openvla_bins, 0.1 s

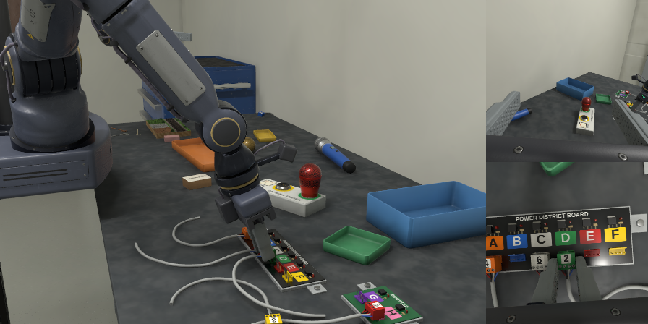R 33 142 806, 30 88 38, 35 27 -90, 20. L -183 -324 1287, 84 22 -50, -54 27 -80, 110. Base. Camera 399, -1 -96 -28

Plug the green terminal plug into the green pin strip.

128 130 129 128 128 128 20 128 128 128 128 128 128 255 128 128 128
